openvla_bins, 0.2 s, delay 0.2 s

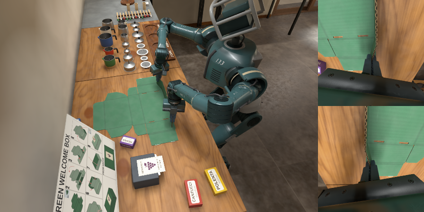R -4 -171 1329, -8 60 79, -87 35 -36, 2. L 72 72 1100, -3 78 63, 100 7 -3, 2. Base. Camera 1685, -2 -68 -73

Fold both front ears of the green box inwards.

126 133 123 129 91 89 1 122 123 132 126 165 167 0 128 128 128
